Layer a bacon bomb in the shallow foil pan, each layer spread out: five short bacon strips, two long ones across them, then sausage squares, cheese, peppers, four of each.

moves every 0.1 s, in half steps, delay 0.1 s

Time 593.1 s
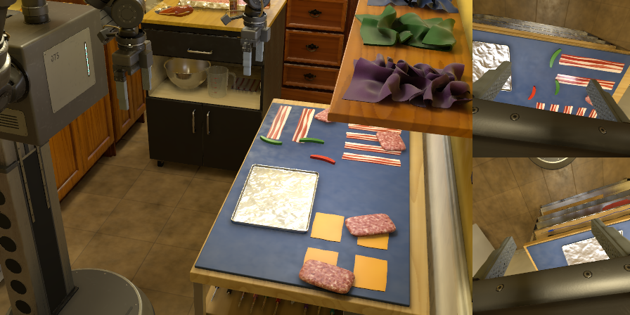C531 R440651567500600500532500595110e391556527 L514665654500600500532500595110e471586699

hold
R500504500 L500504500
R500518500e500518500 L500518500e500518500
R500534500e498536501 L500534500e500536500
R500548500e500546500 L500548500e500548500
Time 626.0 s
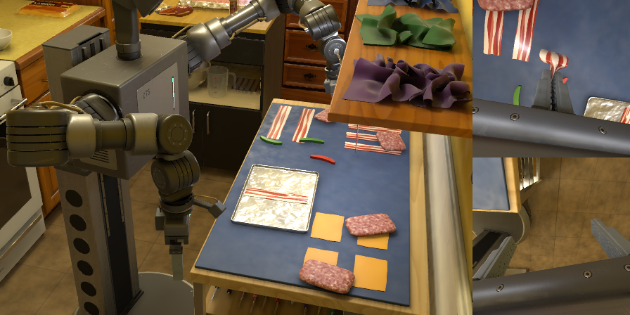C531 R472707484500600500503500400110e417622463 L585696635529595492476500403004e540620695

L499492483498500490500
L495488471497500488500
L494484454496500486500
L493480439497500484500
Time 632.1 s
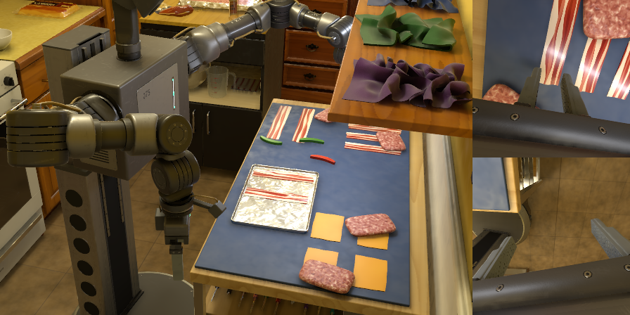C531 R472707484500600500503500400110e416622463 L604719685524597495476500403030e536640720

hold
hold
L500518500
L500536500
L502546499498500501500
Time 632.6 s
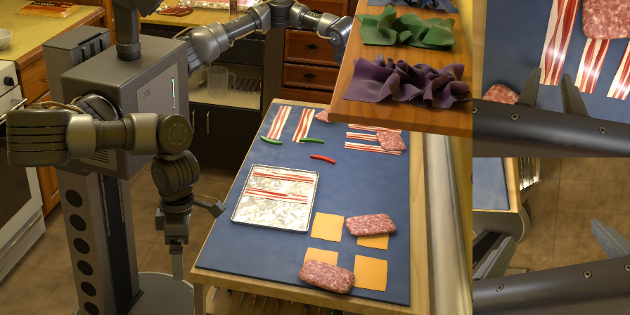C531 R472707484500600500503500400110e416622463 L604721685524597495476501403030e536641720

L501542497e506534504
L500528500
L498514501
L498506501499500498497
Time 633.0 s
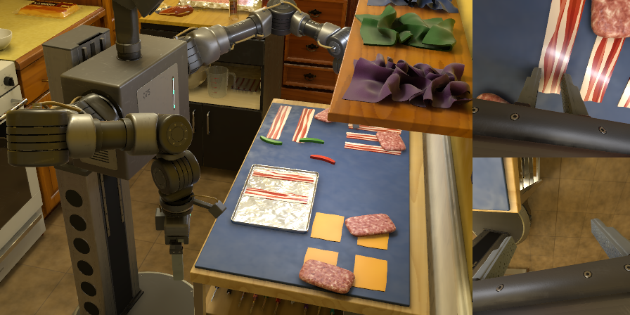C531 R472707484500600500503500400110e417622463 L604729684524597494476500403030e537646721

L500506500
hold
L500506500501500502490
L500506500501500502490
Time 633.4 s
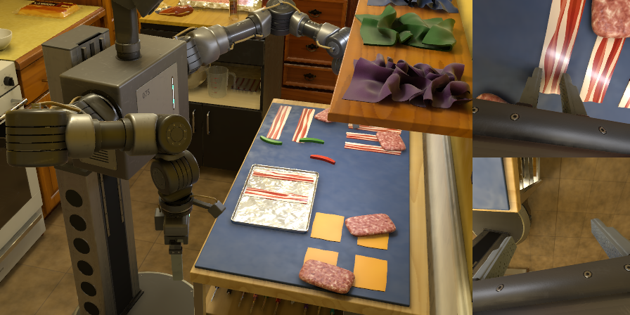C531 R472707484500600500503500400110e417622463 L604729684525597494476500403027e537647721

L499506498500500500491
L499506498500500500491
L500506500498500501497
hold
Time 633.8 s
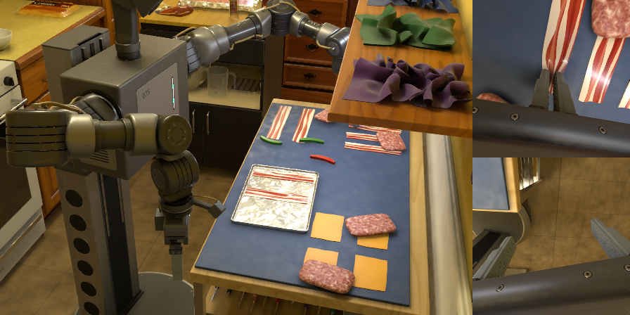C531 R472707484500600500503500400110e417622463 L604729684525597494476500403008e537647721

L503502501
L514484498502500499500
L528462494500500496500
L535444490496500486500
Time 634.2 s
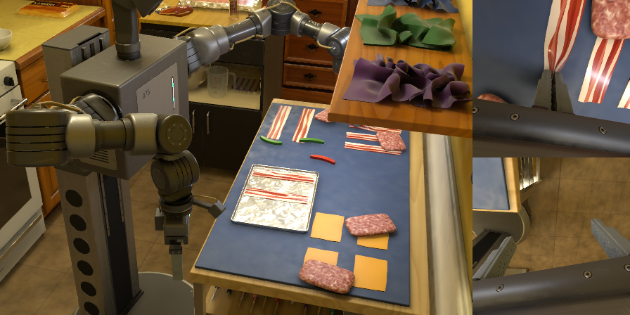C531 R472707485500600500503500400110e416622463 L605728684525597494477500403003e538646720

L537436489493500477500
L543436489494500472500
L548442489493500470500
L556448487493500470500
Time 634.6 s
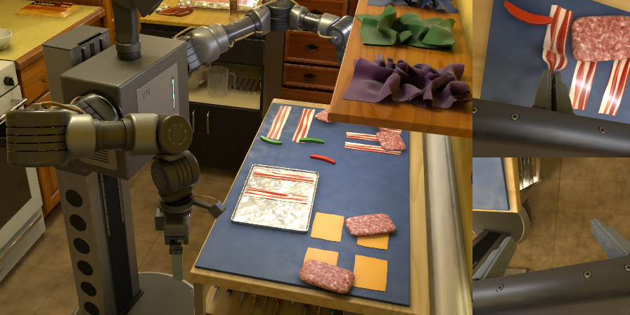C531 R472707484500600500503500400110e417622463 L613716682538592491476500403003e536643722

L559450485492500468500
L558450486492500468500
L551446487493500470500
L538438491493500470500e487494515
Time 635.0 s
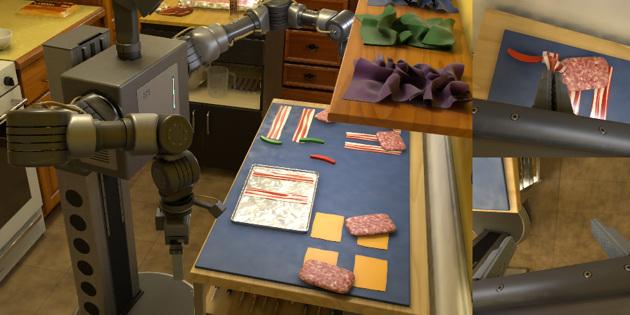C531 R472707484500600500503500400110e417622463 L625705679557581486476500403003e535643724

L522430494491500471500
L508430498494500478500
L500440500496500486500
L500466500
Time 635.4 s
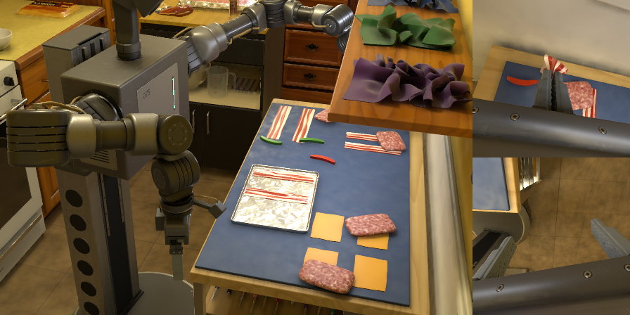C531 R472707485500600500503500400110e417622463 L630691678571568482476500403003e531642727

L500490500499500498500
hold
hold
hold
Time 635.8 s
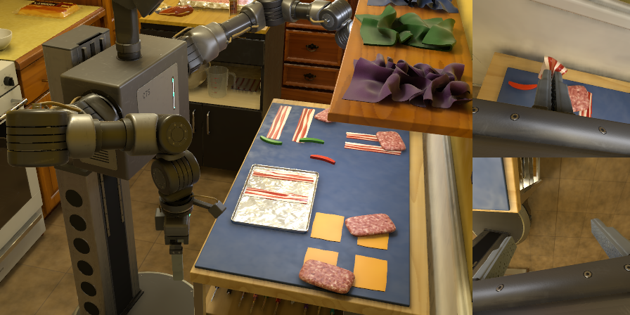C531 R472707484500600500503500400110e417622463 L630687678573566482476499403003e531642728

hold
hold
hold
hold
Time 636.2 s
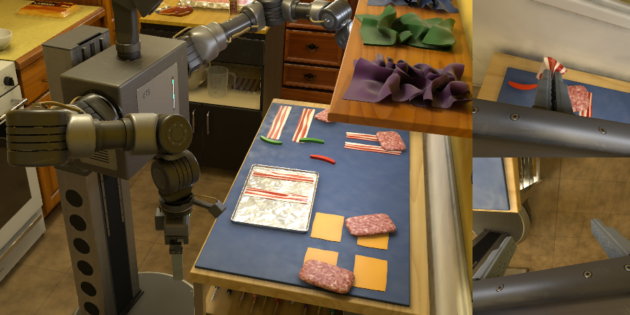C531 R472707484500600500503500400110e417622463 L630687678573566482476499403003e531642728

hold
hold
hold
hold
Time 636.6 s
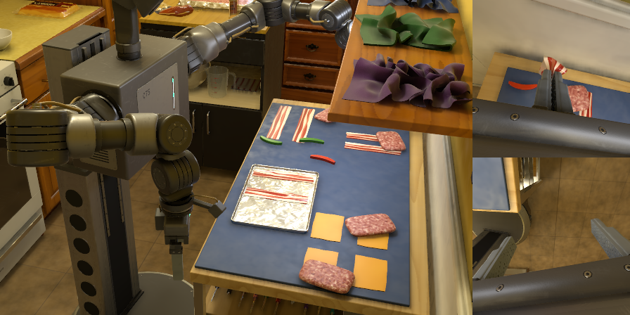C531 R472707484500600500503500400110e417622463 L630687678573566482476499403003e531642728

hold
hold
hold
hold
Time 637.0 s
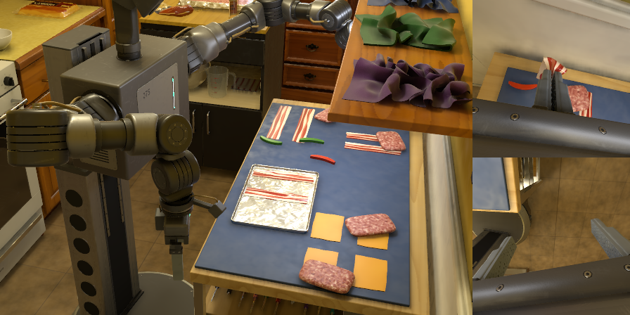C531 R472707484500600500503500400110e417622463 L630687678573566482476499403003e531642728

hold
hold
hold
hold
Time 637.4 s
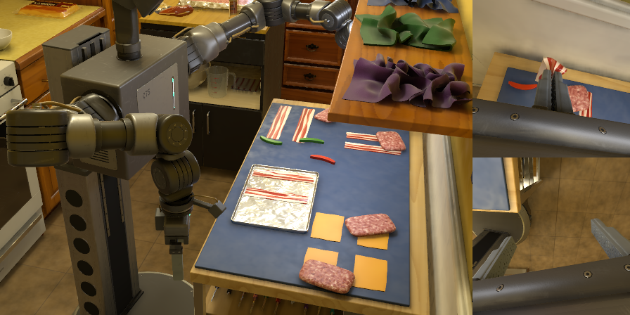C531 R472707484500600500503500400110e417622463 L630687678573566482476499403003e531642728

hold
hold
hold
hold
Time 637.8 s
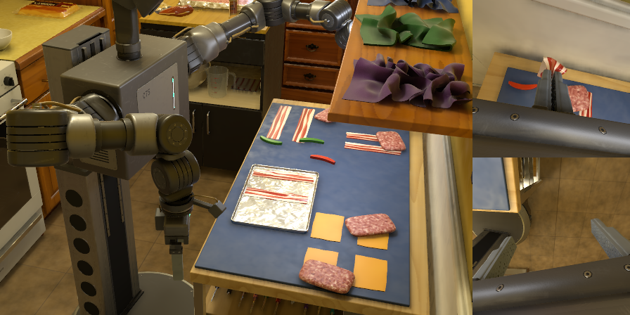C531 R472707484500600500503500400110e417622463 L630687678573566482476499403003e531642728

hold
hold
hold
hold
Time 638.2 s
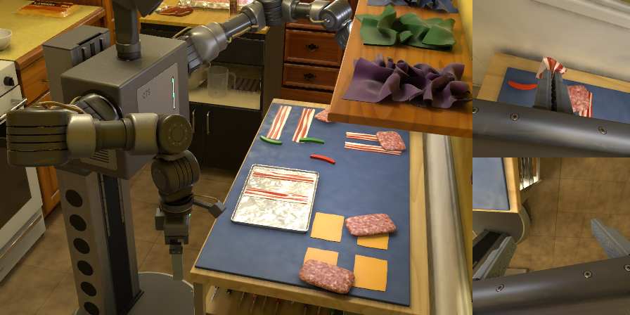C531 R472707484500600500503500400110e417622463 L630687678573566482476499403003e531642728

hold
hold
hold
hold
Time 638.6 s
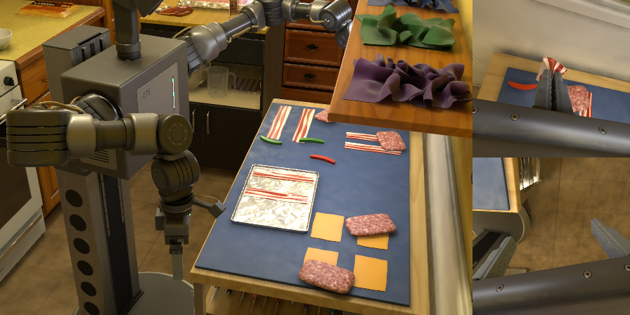C531 R472707484500600500503500400110e417622463 L630687678573566482476499403003e531642728

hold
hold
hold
L497498495499500498500
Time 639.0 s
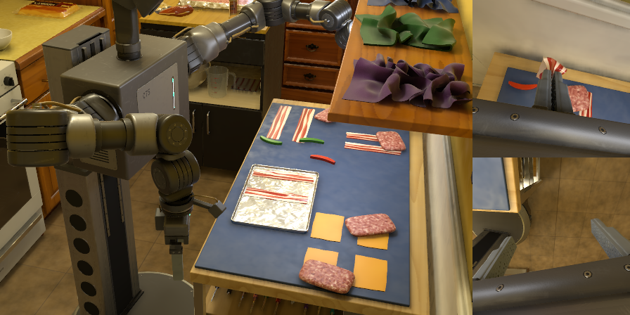C531 R472707484500600500503500400110e417622463 L630687678573566482476499403003e531642728

L494498487498500496500
L489500476499500494500
L480500463499500494500
L473500447497500495500
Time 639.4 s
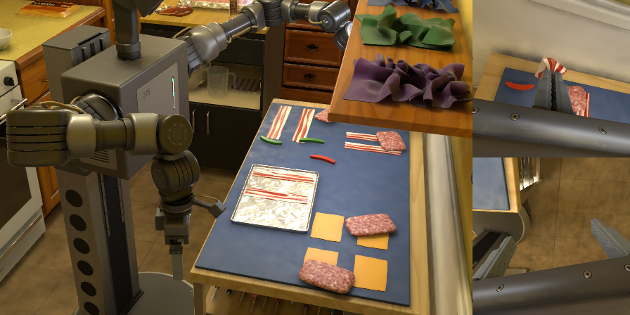C531 R472707485500600500503500400110e417622463 L629687675575564481476499403003e530642729

L465500430
L458500416501500502500e523474460
L454500407502500508500e529462444
L451500399503500512500e533456429
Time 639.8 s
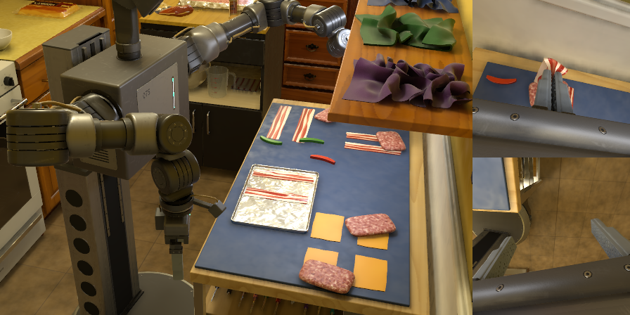C531 R472707485500600500503500400110e417622463 L622687662576562481476499403003e533640725

L448502399503500516500e533456420
L448502399503500516500
L449500400503500516500
L449502400505500515500
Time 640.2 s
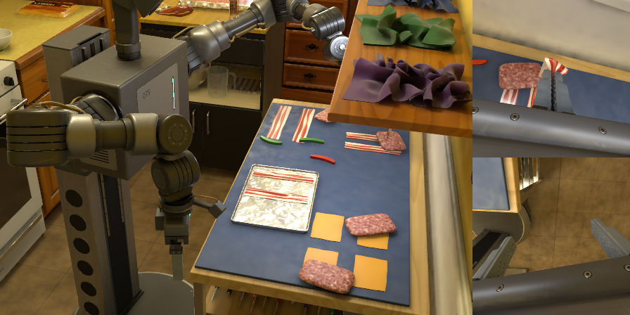C531 R472707484500600500503500400110e417622463 L612687641569570482476499403003e540631709

L451502399504500514500
L450500398502500510500e513466401
L449500400502500508500
L449498400501500506500e499464399
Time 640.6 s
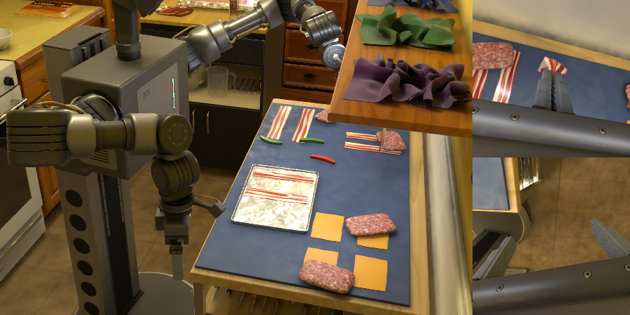C531 R472707484500600500503500400110e417622463 L602688619563576484477499403003e544624688

L449502400501500506500e491462396
L451500399501500506500e487468393
L449500400502500508500
L449500400503500512500e477480394
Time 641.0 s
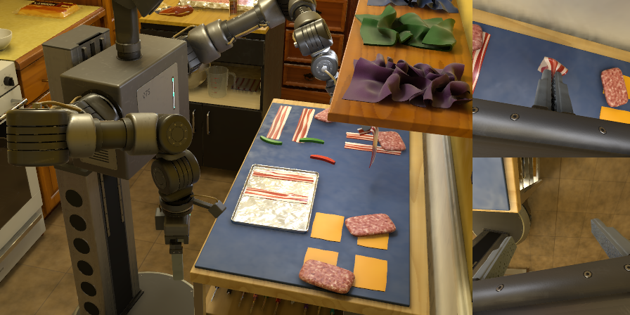C531 R472707484500600500503500400110e417621463 L591688598559579485477499403003e543617667

L449500400504500514500e467478392
L449498400503500516500e464486395
L448502403503500516500e460490400
L445502411504500518500e455490404
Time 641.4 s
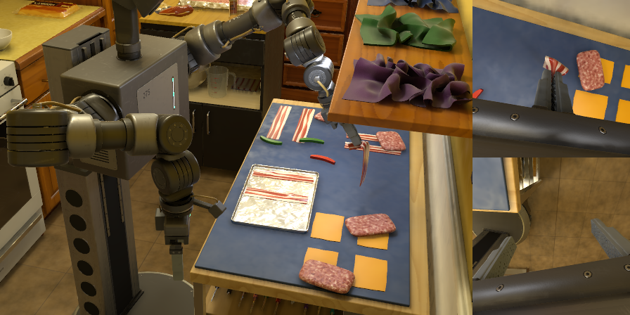C531 R472707484500600500503500400110e417622463 L580688577551585487477499403003e537614644

L442502423504500518500e458496416
L437504441505500520500
L436512457504502522500
L434520478506502526500
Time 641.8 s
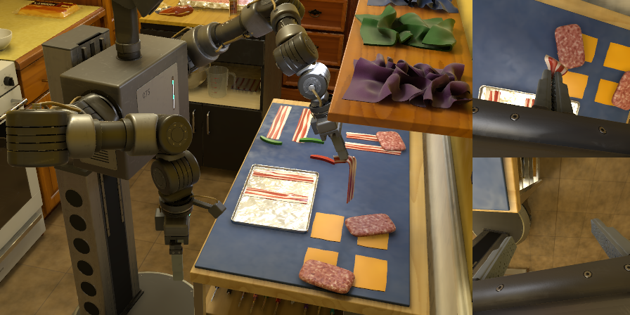C531 R472707484500600500503500400110e417621463 L568689561540591490478499402003e529613626

L434528496506500528500e486500480
L433536507507500525500
L432544514507500525500
L431552517507500523500
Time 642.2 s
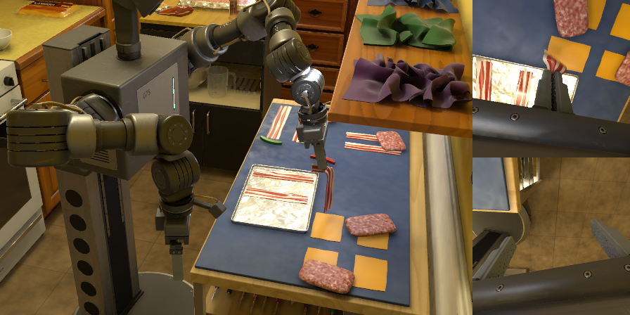C531 R472707484500600500503500400110e417622463 L554694558522597494477500403003e527614622

L431558517505500520500
L429560518503500516500
L424562518502500514500
L427564519502500510500
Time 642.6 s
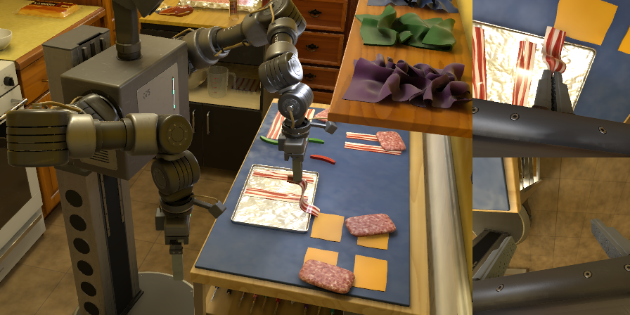C531 R472707484500600500503500400110e416622463 L540706561508600498477500403003e531620623

L431562517503500505500
L432558516503500505500
L436554515e506528489
L444546513500500504500
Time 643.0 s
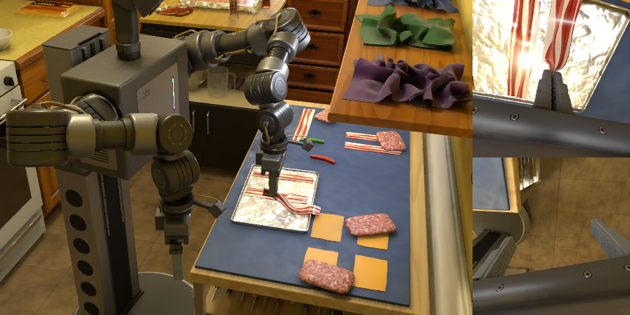C531 R472707484500600500503500400110e416622463 L525719565502600500478500403003e535628622

L452536511
L467524509
L477518507501500502524
L486510504
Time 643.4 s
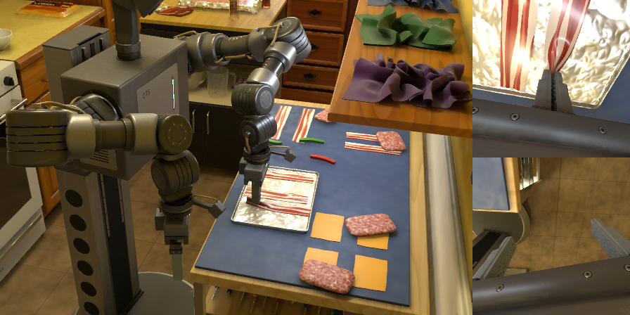C531 R472707484500600500503500400110e416622463 L515727567501600500478500403003e536633620

L494504501500500500500
hold
hold
hold
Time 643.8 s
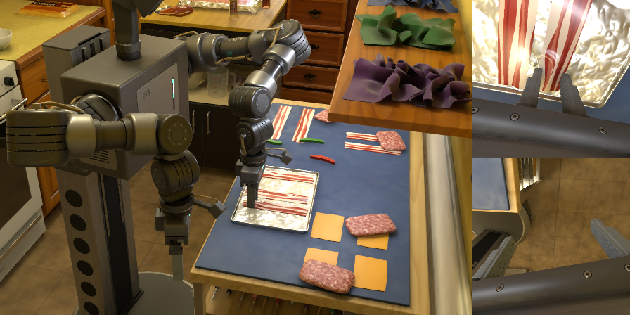C531 R472707484500600500503500400110e417622463 L513728567500600500478500403027e536634619

hold
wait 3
L501474502
L506450508
L523446525
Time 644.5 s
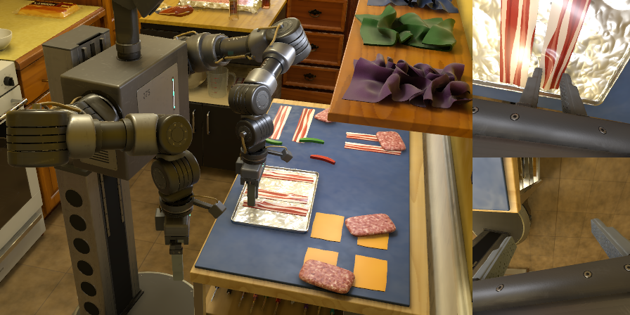C531 R472707484500600500503500400110e417622463 L513725567500600500478500403027e535633620

L543460544499500498500
L562480561498500496500
L574494573499502494500e530484579
L577502579498502492500
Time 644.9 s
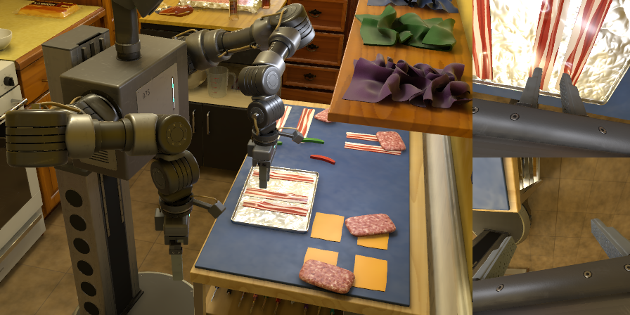C531 R472707484500600500503500400110e416622463 L523718578503600499478499403027e539627631

L576502577498500492500
L576500577498500492500
L578500576499500494500
L579502578499500494500
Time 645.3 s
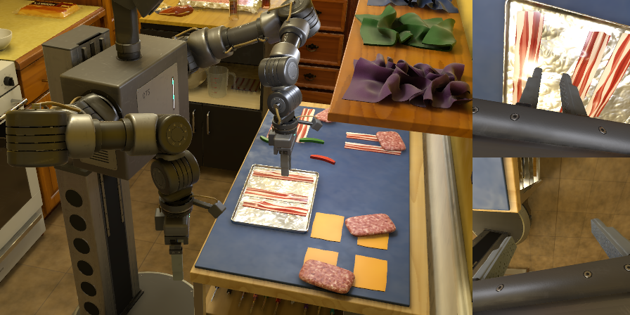C531 R472707484500600500503500400110e416622463 L539718594508600497477499403027e545626649

L576502577498502492500e510500583
L577502579498502492500e506502583
L576500577498500492500e503504582
L576502577499500494500e501510581
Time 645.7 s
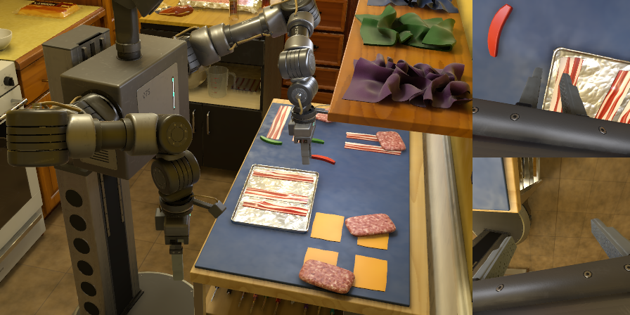C531 R472707484500600500503500400110e417622463 L555719610513599496476499403027e548626667

L578502576498500492500e497510579
L578502576498500492500e495512575
L576500577498502492500e493512570
L576500577498502492500e491516566
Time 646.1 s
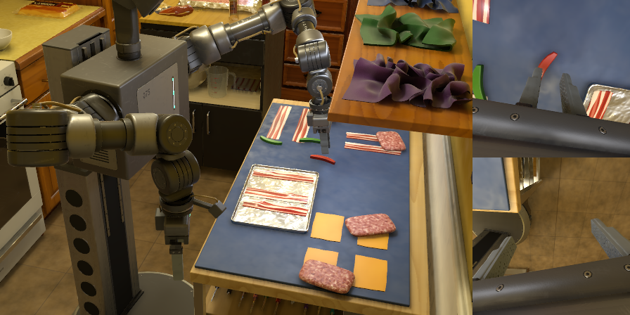C531 R472707484500600500503500400110e416622463 L571719626518598495475499403027e547629684

L576502577498500492500e489514561
L575502575498500492500
L573502572499500494500
L562500561500500496500
